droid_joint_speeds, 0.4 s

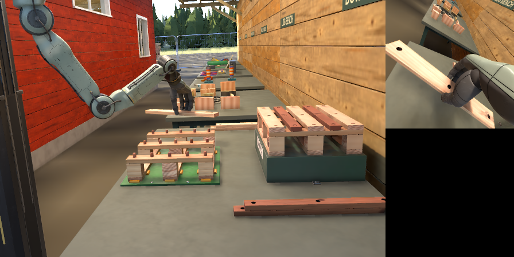R joints -20 25 98 22 -93 -33, 608 292 157, 0 0 -100, 50 86 0, 44, tips 19 24 148, 26 88 150, 5 87 150, -16 85 146. Torso joints 692. Base. Camera 583 -1443 459, 5 97 -22, 100 -6 -5

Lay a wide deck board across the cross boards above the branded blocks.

[0.21, -0.29, 0.68, -0.19, -0.27, 0.42, 0.75, 0.000, 0.000, 0.000, 0.000, 0.000, 0.000, 0.000, 0.000, 0.000, 0.000, 0.000, 0.000, 0.000, 0.000, 0.000, 0.000]
